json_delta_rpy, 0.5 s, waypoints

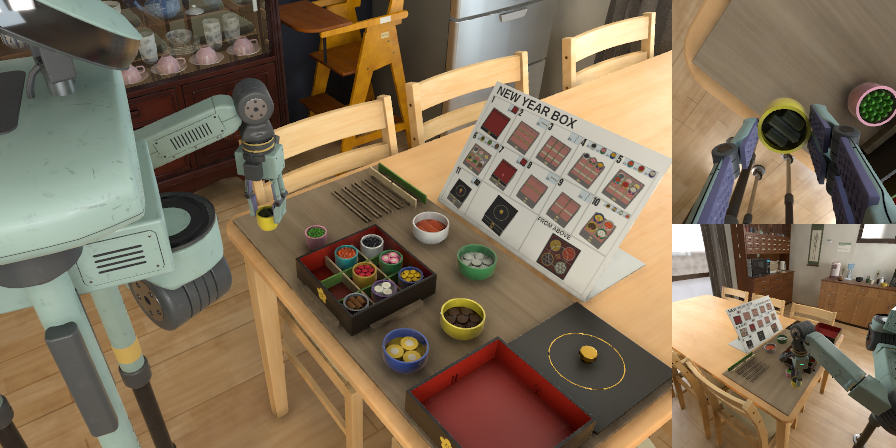R 423 342 806, 0 0 -100, 81 -58 0, 45. Base. Camera 241 -670 1523, 25 76 -60, 94 -34 -3

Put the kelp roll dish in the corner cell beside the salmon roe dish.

{"arm": {"position": {"x": 38.1, "y": -91.4, "z": 28.9}, "rotation": {"roll": 2.5, "pitch": 3.5, "yaw": 0.1}, "grip": 0.31}, "base": {"forward": -0.1, "left": -0.1, "turn_left": 0.0}}
